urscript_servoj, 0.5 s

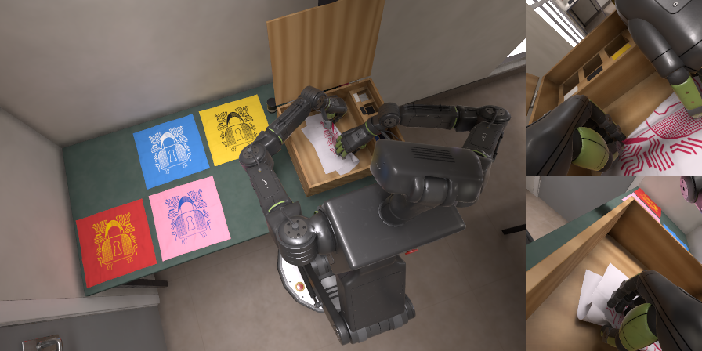R joints 53 57 -77 123 84 -53 -36, 318 -116 31, 1 1 -100, -5 100 0, 26, tips 15 26 125, 21 67 126, 4 68 126, -13 68 122, -28 70 109. L joints 63 7 -77 71 82 -58 -34, 469 -118 29, 0 0 -100, -1 100 0, 0, tips 15 -40 122, 22 -49 125, 3 -44 124, -12 -47 122, -28 -49 110. Torso joints 412. Base. Camera -46 310 1194, 32 -8 -95, -32 -95 -3
servoj([0.9284, 0.9949, -1.3454, 2.1459, 1.4653, -0.9255, -0.6224]) # right
rq_move(185) # right
set_thumb([0.015, 0.026, 0.125]) # right
set_index([0.021, 0.067, 0.126]) # right
set_middle([0.004, 0.068, 0.126]) # right
set_ring([-0.013, 0.068, 0.122]) # right
set_little([-0.028, 0.070, 0.109]) # right
servoj([1.1071, 0.1196, -1.3373, 1.2472, 1.4244, -1.0128, -0.5873]) # left
rq_move(255) # left
set_thumb([0.015, -0.040, 0.122]) # left
set_index([0.022, -0.049, 0.125]) # left
set_middle([0.003, -0.044, 0.124]) # left
set_ring([-0.012, -0.047, 0.122]) # left
set_little([-0.028, -0.049, 0.110]) # left
set_torso([0.412])
set_base([0.000, 0.000, 0.0000])

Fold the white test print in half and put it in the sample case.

servoj([1.0092, 1.0154, -1.3358, 2.1987, 1.5189, -0.9664, -0.5734]) # right
rq_move(186) # right
set_thumb([0.015, 0.026, 0.124]) # right
set_middle([0.004, 0.067, 0.126]) # right
set_ring([-0.013, 0.067, 0.122]) # right
set_little([-0.028, 0.069, 0.110]) # right
set_thumb([0.019, -0.069, 0.107]) # left
set_index([0.019, -0.033, 0.117]) # left
set_middle([0.005, -0.038, 0.120]) # left
set_little([-0.027, -0.049, 0.110]) # left
set_base([0.000, 0.000, -0.0002])
